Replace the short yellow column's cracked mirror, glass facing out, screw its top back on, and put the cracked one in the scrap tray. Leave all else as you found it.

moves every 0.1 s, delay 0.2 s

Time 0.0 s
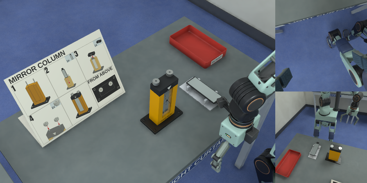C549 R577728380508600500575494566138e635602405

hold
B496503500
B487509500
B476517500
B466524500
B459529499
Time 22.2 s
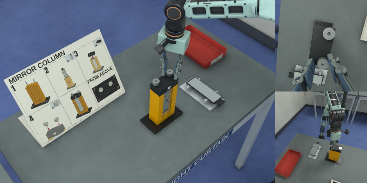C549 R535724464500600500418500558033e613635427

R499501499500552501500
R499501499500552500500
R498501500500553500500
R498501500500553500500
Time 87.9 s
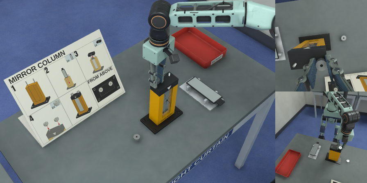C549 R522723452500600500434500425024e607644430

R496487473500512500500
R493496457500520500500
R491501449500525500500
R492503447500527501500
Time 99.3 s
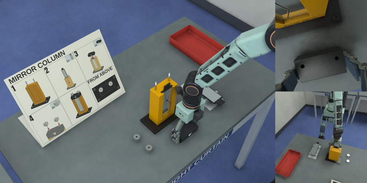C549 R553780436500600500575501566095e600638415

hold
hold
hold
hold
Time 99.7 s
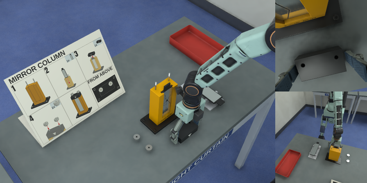C549 R553780436500600500575500566114e600638415

hold
R500491500
R501480500501500500497
R501466499503500502500
R500457498506500505486
R500454498514501512500
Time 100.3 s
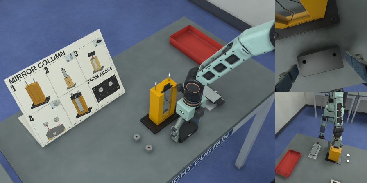C549 R553772436498600502575500566111e603632412

R501457497520501517480
R501467495518500516500
R500479496513500511500
R499486498510500509500
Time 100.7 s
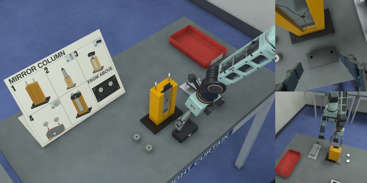C549 R554754434478594525576500565085e612616391

R500486497510500508500
R501485497510500508487
R499484497511500509500
R499483498513501511500
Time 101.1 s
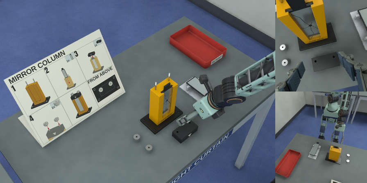C549 R554748433466586538575500566079e611614370

R498480498514501512500e493520434
R497479499516501513487e494524440
R493478505520501517500e485542435
R487476511524501521481e474567427
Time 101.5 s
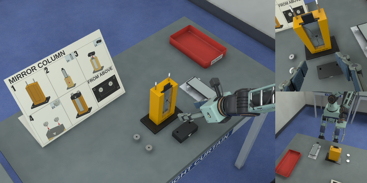C549 R553738433451566557576501565061e609621345

R479478518526501521500e466588436
R474484524525501520491
R476493522519501516500
R482499518513500511500
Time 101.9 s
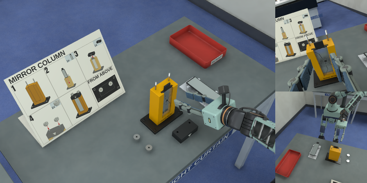C549 R545729440438530572576501565044e596652321

R491502511507500506500
R498503506503501502500
hold
hold
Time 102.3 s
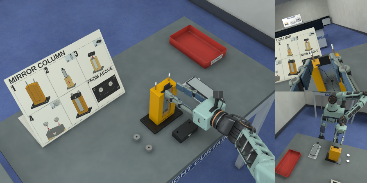C549 R540728445436514575576501565044e591669319

R500501500
R500501500
hold
R500501500
R500501500
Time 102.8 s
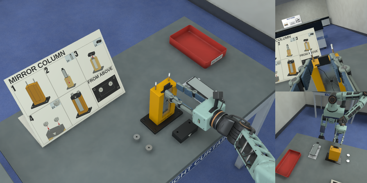C549 R540729445436514575576500565044e591669319

hold
hold
R496502509
R492504516500499499500
R490506517
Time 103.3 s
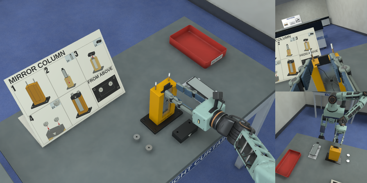C549 R540729446436514575576500565044e589670320

R492506512
R495504506
R498501502
hold
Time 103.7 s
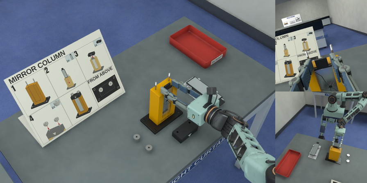C549 R536732451435515575576500565044e585672326

hold
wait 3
R500499500
hold
hold
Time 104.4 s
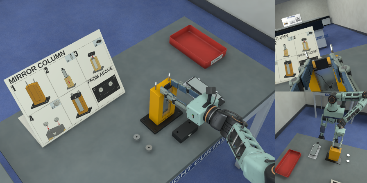C549 R536731451435515575576500565044e585671326

hold
R500500500500500500460
R500500500500500500460
R500500500500500500460
R500500500500500500466
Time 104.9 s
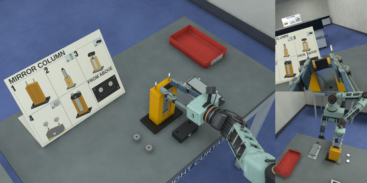C549 R536731451435515575576500565034e585671326

hold
hold
hold
hold
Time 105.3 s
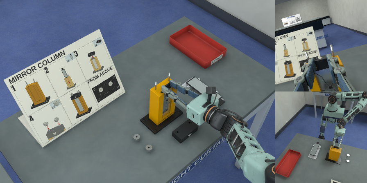C549 R536731451435515575576500565029e585671326

R500490500e503496497
R501480500e506486497
R501470500
R500465500
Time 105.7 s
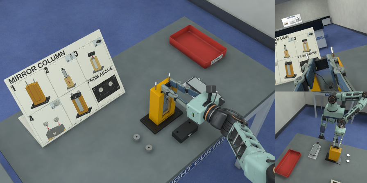C549 R536727451435515575576500565029e586668325

R500462500
R501462501
R501463501501500501500
R501462501e518473498
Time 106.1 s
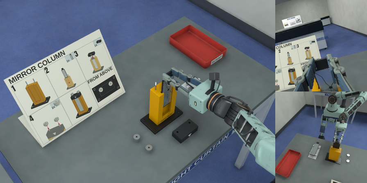C549 R536709451435515575576500565029e592653325

R501464500e519475498
R501465500e520475499
R500468501e518477500
R501471501501500499500e517480501
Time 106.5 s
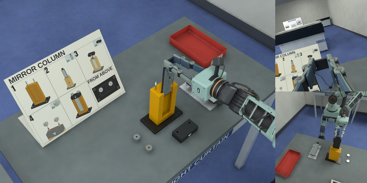C549 R536696451435514575576500565029e601640326

R509476505503499496500e516479505
R518483510505497492500e515477512
R525493519508494483500e511475522
R527501525511491475500e507475530
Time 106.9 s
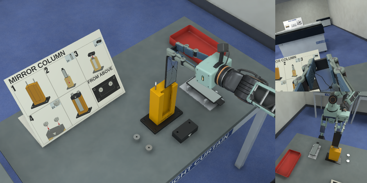C549 R540685453435516574574493567029e608630328

R527507528513489472500e502478535
R525510529514487471500e497484536
R524512531515486470500e493489537
R523514532514486470500e490494537
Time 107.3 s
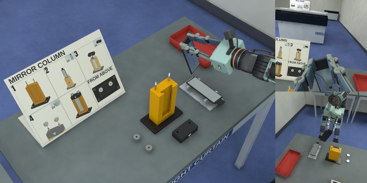C549 R553688466433532567547449572029e609621342

R522515532514485471500e486499537
R521516532514484471500e483505537
R520517533513483472500e480510537
R519517534513483472500e479514537
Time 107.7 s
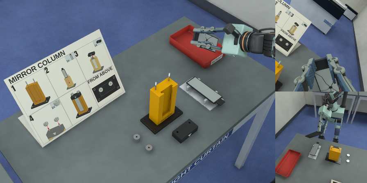C549 R561694478435546560509425566029e603621359

R519519534512482472500e478517538
R519520534512481472500e479521539
R518521535511481473500e481523540
R517522536510480473500e483525541
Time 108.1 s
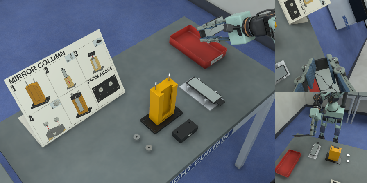C549 R569703493441562552459422548029e594628376

R517523536509479473500e486527543
R517524536507479474500e490529543
R516526537506477474500e494531545
R515528538505476474500e497533546
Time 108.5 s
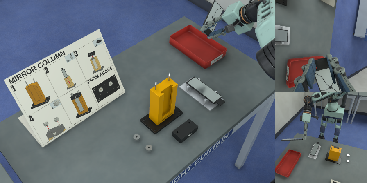C549 R577714509454578542420443519029e589639395

R515530538503475475500e501535547
R514532538501475477500
R514535537499474479500
R513538537497474480500
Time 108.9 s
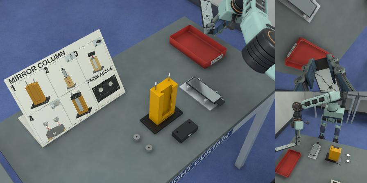C549 R584727525472592529404476484029e590655417

R510537532496477484500
R507536527496480488500
R505536522497484492500
R504539518498489495500
